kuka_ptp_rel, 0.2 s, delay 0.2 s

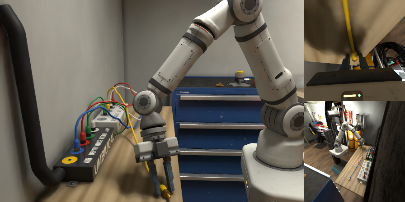R joints -31 26 114 40 50 56, 403 331 16, -30 40 -87, -81 -59 1, 27. Torso joints 420. Camera 297 844 379, 25 -94 -25, -97 -26 0

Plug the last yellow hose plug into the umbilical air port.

GRIP(0.2)
